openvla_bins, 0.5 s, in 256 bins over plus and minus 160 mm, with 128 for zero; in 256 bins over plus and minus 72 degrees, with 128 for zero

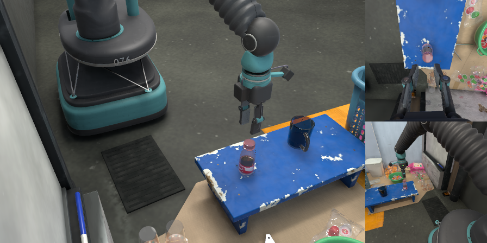R 171 5 817, 4 78 63, 46 54 -70, 33. Camera 836, -3 -77 -63

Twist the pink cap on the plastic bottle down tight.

116 101 121 128 128 128 255
